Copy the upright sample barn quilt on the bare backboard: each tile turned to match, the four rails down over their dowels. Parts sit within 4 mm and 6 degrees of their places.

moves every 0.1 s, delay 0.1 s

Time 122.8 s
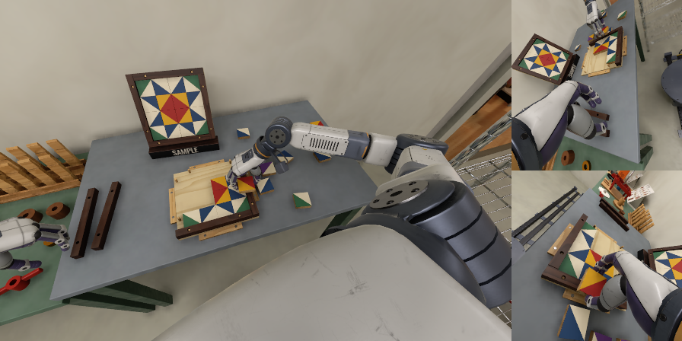C552 R489640344501600500402500481049t515515624i524579625m507579625r490542556l478542551e592587327 L384617282499600499435499424038t515480625i524426625m506427625r490460566l479461559e369563185 E465552

R444500485500497501500e450524513
R445500484500497500500
R448500485501497500500
R454501486501497500500
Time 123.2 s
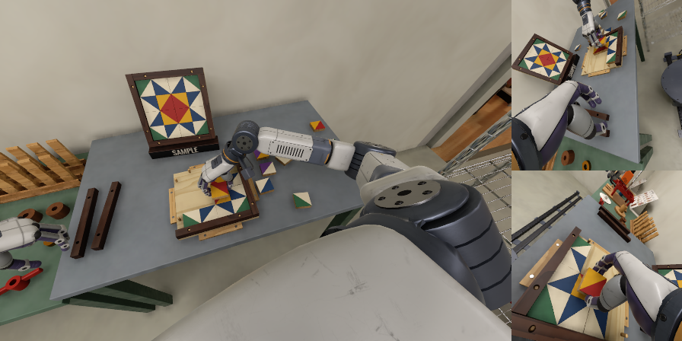C552 R468640338501600499403500476049t515515624i524579625m507579625r490542556l478542551e573598332 L384617282499600499435499424038t515480625i524426625m506427625r490460566l479461559e369563185 E465552

R462503489500497500500
R471506492500496501500
R480507495500497501500
R490506497
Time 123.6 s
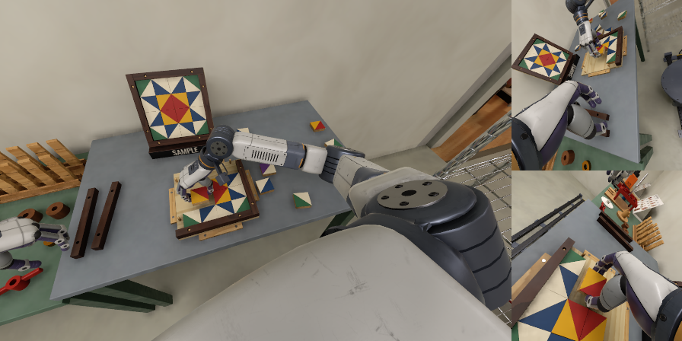C552 R453641335500600500404500472049t515515624i524579625m507579625r490542556l478542551e557602334 L384617282499600499435499424038t515480625i524426625m506427625r490460566l479461559e369563185 E465552

R496502499500499500500
hold
R500500500
hold
R501503500500501501500
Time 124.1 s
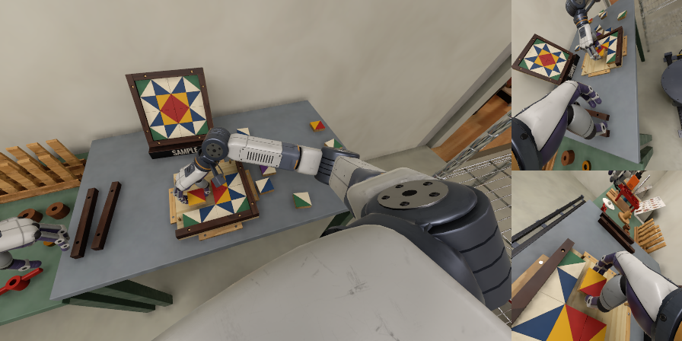C552 R452642334500600500404500470049t515515624i524579625m507579625r490542556l478542551e554603334 L384617282499600500435499424038t515480625i524426625m506427625r490460566l479461559e369563185 E465552

R502509501t502514499m499493499r500501500
R502513501500501501500
R502516500
R501514499
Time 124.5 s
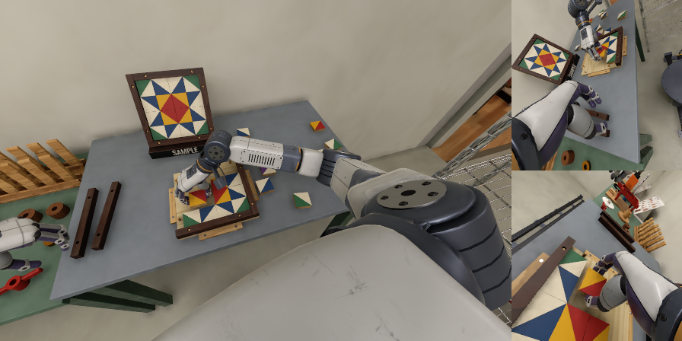C552 R452645334499600500404499471049t515514624i524579625m506579625r490543556l478542551e555604333 L384617282499600500435499424038t515480625i524426625m506427625r490460566l479461559e369563185 E465552

R500511498
R500507498
R501504497
R502503498t500507499i500497499m500497499
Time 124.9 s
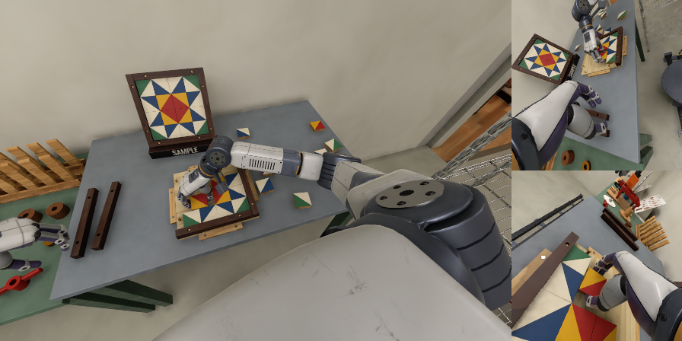C552 R452650334499600500404499472049t516514625i524579625m506579625r490543556l478542551e555606331 L384617282499600500435499424038t515480625i524426625m506427625r490460566l479461559e369563185 E465552

R502502499t501500500i500499500m500499500
R502501500500500499500t501498500i500502500m500502500
R501500500501500497500t501496500i500504500m500504500
R499498500502500493500t500495500i500506500m500506500r500499502l500499501
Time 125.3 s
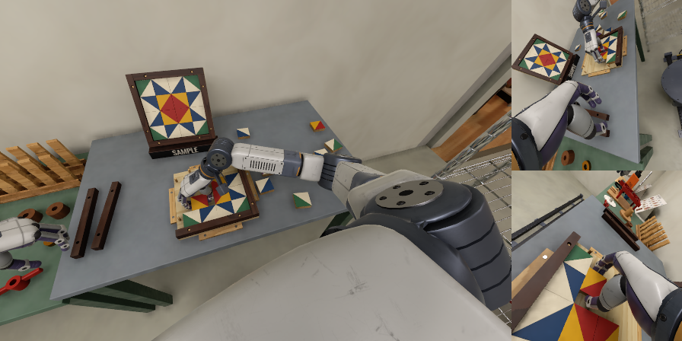C552 R453650333499600500404499472052t516513625i524580625m506580625r490543556l478542551e556606331 L384617282499600500435499424038t515480625i524426625m506427625r490460566l479461559e369563185 E465552

R496495499504499487500i500504500m500504500r500500504l501498505
R496493499505499483500t499498500r500499504l500499503
R497492499506499481500r500497504l501499505
R502494501505500485500r500498504l501499504
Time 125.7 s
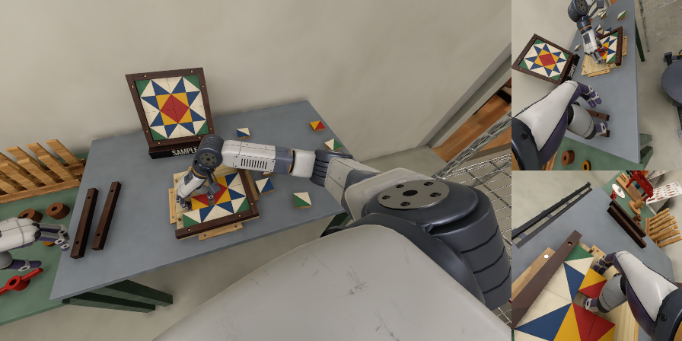C552 R453649333514599504405515471062t516508625i524585625m506585625r490542560l478540555e549604334 L384617282499600499435499424038t515480625i524426625m506427625r490460566l479461559e369563185 E465552

R509496503503500492500r500499505
R514499504l500500502
R514499504l500500501
R509500503r500500501
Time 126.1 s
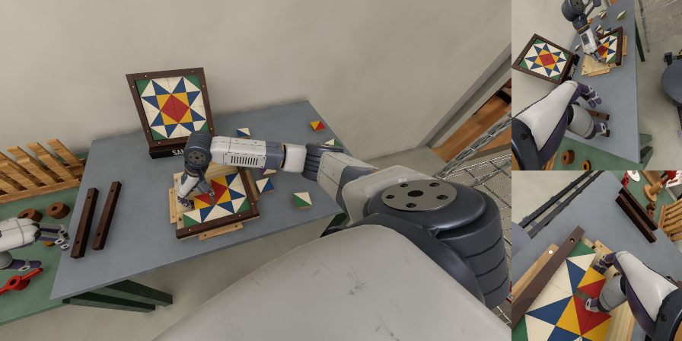C552 R456647334528596509408529472062t515508624i524585625m506585625r490540565l479539559e545601336 L384617282500600500435499424038t515480625i524426625m506427625r490460566l479461559e369563185 E465552

R504500501
hold
hold
hold
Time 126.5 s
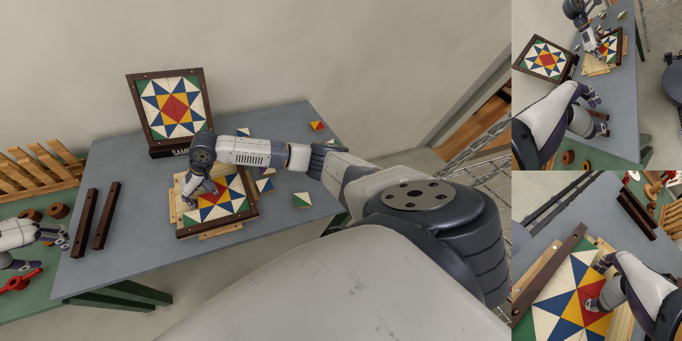C552 R458647335527596509408529472062t515508624i524585625m506585625r490540566l479539559e547601336 L384617282500600500435499424038t515480625i524426625m506427625r490460566l479461559e369563185 E465552

R498499499500500499500
R496496499
R496488499
R500481501500501500500t500499500i500501500m500501500
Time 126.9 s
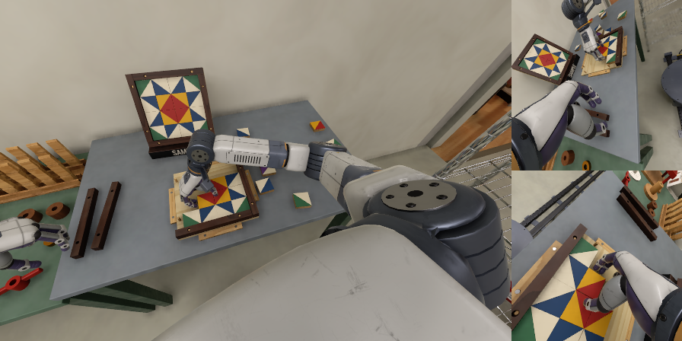C552 R457646335528595509409530472062t515508624i524585625m506585625r490540566l479539559e546601336 L384617282499600500435499424038t515480625i524426625m506427625r490460566l479461559e369563185 E465552

R511477506501506502500
R524479512502511503500
R538486519503514504500
R547493523503516504500
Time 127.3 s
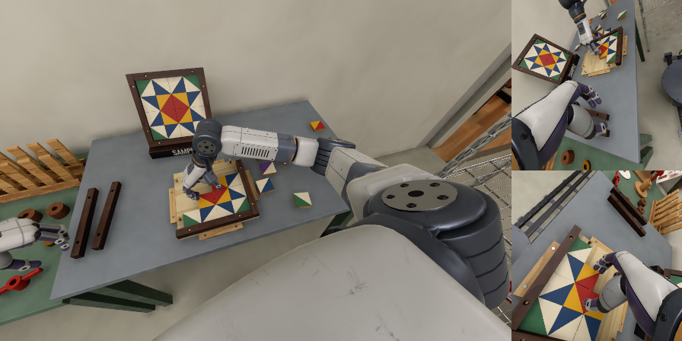C552 R463638337526596508406528481063t515508624i524586625m506586625r490540566l479539559e551598338 L384617282500600500435499424038t515480625i524426625m506427625r490460566l479461559e369563185 E465552

R552498525503517504500
R553499526503518504500
R553500526503517504500
R553500526503517504500
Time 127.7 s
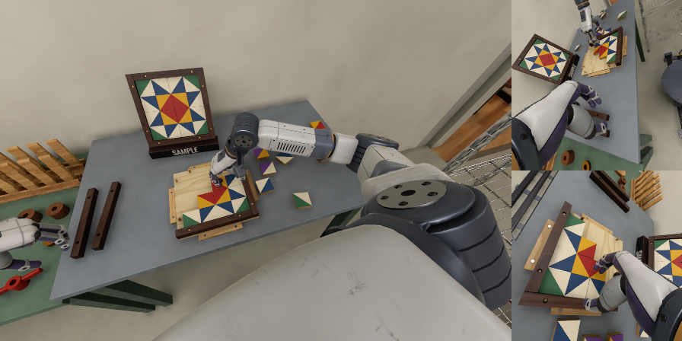C552 R483637347522597507403522505064t515508624i524586625m506586625r490540566l479539559e573594335 L384617282500600500435499424038t515480625i524426625m506427625r490460566l479461559e369563185 E465552

R553500526503517504500
R553500526502517504500
R552500526502517504500
R553500526502518504500
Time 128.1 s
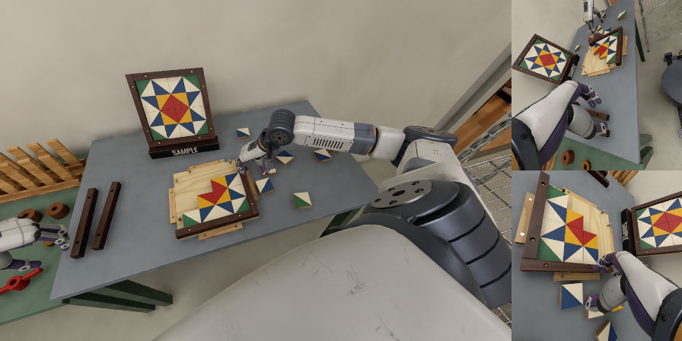C552 R503637357518598505405516527064t515508624i524586625m506586625r490540566l479539559e594582328 L384617282500600500435499424038t515480625i524426625m506427625r490460566l479461559e369563185 E465552

R553500526502518504500
R553500526502518504500
R553500526501517504500
R552500526501517504500
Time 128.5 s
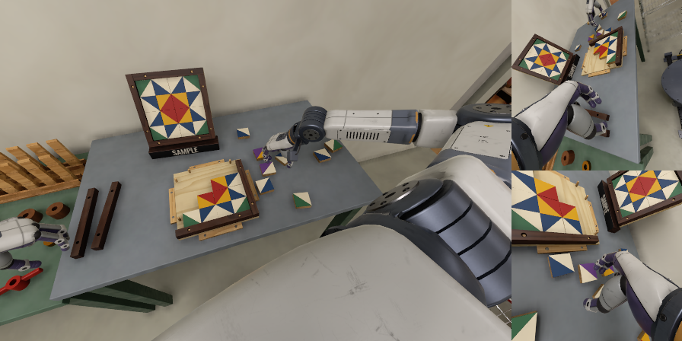C552 R524637367514599504414510550064t515508624i524586625m506586625r490540566l479539559e608564322 L384617282500600500435499424038t515480625i524426625m506427625r490460566l479461559e369563185 E465552

R553500527501517504500
R553500526501518504500
R554500526501518503500
R553501525500518503500
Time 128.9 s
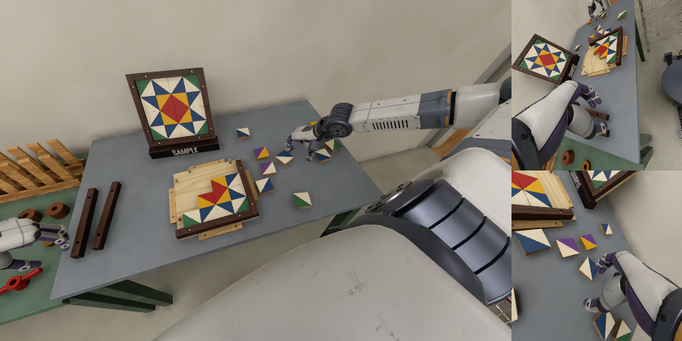C552 R544637377509600502428505569064t515508624i524586625m506586625r490540566l479539559e612545318 L384617282500600500435499424038t515480625i524426625m506427625r490460566l479461559e369563185 E465552

R552502526500518503500
R548505524500518503500
R540513520500517503500
R529520514500517503500
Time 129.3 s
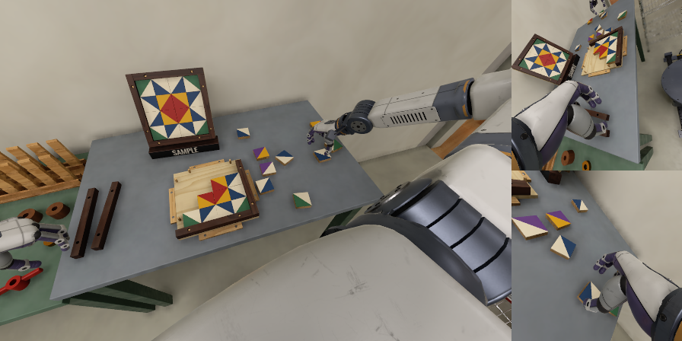C552 R563638387505600501446502584064t515508624i524586625m506586625r490540566l479539559e613537316 L384617282500600500435499424038t515480625i524426625m506427625r490460566l479461559e369563185 E465552

R517523508500518503500
R509520505500517503500
R503513503500511502500
hold
